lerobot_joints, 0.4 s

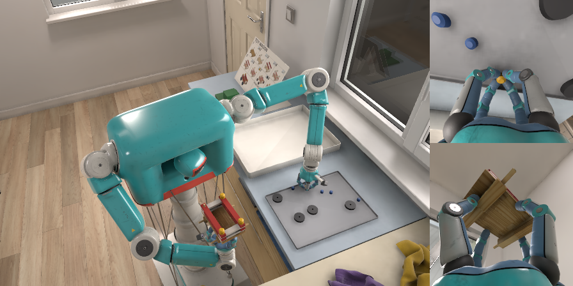R joints 43 1 -65 58 39 104 118, 384 0 303, -1 0 100, 100 0 1, 93, tips 0 -53 123, 39 0 123, 0 53 123, -41 0 124. L joints 56 100 -108 121 -111 38 -1, 236 499 18, 0 1 -100, 75 -66 0, 10, tips 0 12 122, 12 0 122, 0 -12 122, -11 0 122. Torso joints 474. Base. Camera 919 -254 1203, -66 31 -68, 48 88 -6
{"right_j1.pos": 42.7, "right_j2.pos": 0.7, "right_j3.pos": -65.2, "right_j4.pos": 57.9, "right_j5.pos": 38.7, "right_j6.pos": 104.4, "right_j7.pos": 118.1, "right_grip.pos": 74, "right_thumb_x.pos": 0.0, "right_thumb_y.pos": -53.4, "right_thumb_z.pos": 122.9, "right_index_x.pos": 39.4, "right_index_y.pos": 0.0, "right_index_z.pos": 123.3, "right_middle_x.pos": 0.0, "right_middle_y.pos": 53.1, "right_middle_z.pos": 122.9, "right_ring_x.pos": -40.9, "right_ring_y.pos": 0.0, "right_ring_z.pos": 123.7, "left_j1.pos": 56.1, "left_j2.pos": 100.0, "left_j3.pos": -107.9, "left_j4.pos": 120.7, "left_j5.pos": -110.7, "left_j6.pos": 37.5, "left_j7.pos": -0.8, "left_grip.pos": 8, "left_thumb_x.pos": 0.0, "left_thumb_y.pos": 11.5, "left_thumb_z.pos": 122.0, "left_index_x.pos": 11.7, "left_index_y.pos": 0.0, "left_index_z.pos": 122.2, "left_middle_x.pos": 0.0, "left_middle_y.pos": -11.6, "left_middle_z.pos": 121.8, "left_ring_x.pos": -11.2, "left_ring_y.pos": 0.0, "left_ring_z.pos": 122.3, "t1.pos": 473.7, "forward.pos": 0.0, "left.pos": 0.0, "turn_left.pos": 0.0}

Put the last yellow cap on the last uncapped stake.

{"right_j1.pos": 42.7, "right_j2.pos": 0.7, "right_j3.pos": -65.1, "right_j4.pos": 57.9, "right_j5.pos": 38.7, "right_j6.pos": 104.3, "right_j7.pos": 118.1, "right_grip.pos": 62, "right_thumb_x.pos": 0.0, "right_thumb_y.pos": -14.3, "right_thumb_z.pos": 115.0, "right_index_x.pos": -9.6, "right_index_y.pos": 6.0, "right_index_z.pos": 92.3, "right_middle_x.pos": -1.0, "right_middle_y.pos": -0.9, "right_middle_z.pos": 101.9, "right_ring_x.pos": 9.1, "right_ring_y.pos": 6.0, "right_ring_z.pos": 93.7, "left_j1.pos": 62.8, "left_j2.pos": 108.0, "left_j3.pos": -101.9, "left_j4.pos": 127.3, "left_j5.pos": -100.8, "left_j6.pos": 48.1, "left_j7.pos": -9.4, "left_grip.pos": 0, "left_thumb_x.pos": 0.0, "left_thumb_y.pos": 0.9, "left_thumb_z.pos": 116.0, "left_index_x.pos": -5.1, "left_index_y.pos": 0.0, "left_index_z.pos": 112.3, "left_middle_x.pos": 0.0, "left_middle_y.pos": 4.1, "left_middle_z.pos": 112.6, "left_ring_x.pos": 5.9, "left_ring_y.pos": 0.0, "left_ring_z.pos": 112.3, "t1.pos": 473.8, "forward.pos": -0.1, "left.pos": 0.1, "turn_left.pos": 0.0}
